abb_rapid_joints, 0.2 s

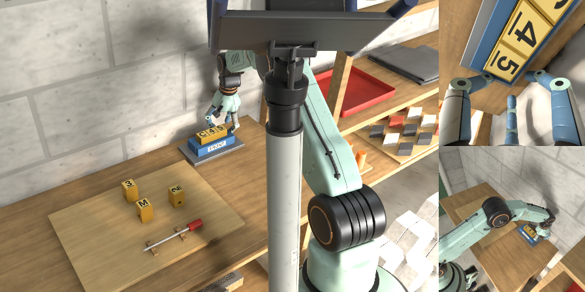R joints 13 42 72 5 50 -19, 600 -142 41, 11 0 -99, 99 7 11, 53, tips 0 -36 147, 29 17 146, -30 17 146. Torso joints 209. Base. Camera -377 557 904, 64 -45 -62, -56 -83 3
MoveAbsJ [13.2,42.0,72.2,4.7,50.0,-19.5], vmax, fine, tool0;
g_MoveTo 53.3;
Set_thumb [0.0,-35.7,146.7];
Set_index [29.5,17.0,146.2];
Set_middle [-29.7,17.1,146.2];
Set_torso [209.0];
Set_base [0.0,0.0,0.0];

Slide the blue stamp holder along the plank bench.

MoveAbsJ [13.8,42.4,71.6,5.3,50.4,-18.8], vmax, fine, tool0;
g_MoveTo 52.3;
Set_thumb [0.0,-33.7,146.7];
Set_index [29.3,16.9,146.3];
Set_middle [-30.4,16.8,146.1];
Set_base [0.0,0.1,0.0];
